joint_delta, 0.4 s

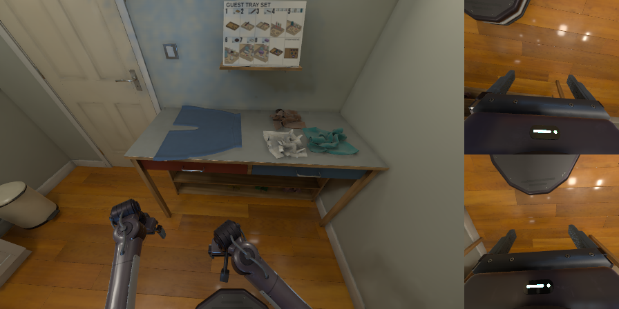R joints -5 7 -48 106 8 -98 41, 306 14 697, 0 0 -100, 0 100 0, 110. L joints -9 0 17 106 17 -98 -33, 379 350 696, 0 0 -100, 0 100 0, 110. Torso joints 676. Base. Head 0 43. Camera 136 1 1392, 73 0 -68, 0 -100 0

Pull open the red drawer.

R501499501509496490503500 L500504497508506491498500 T484
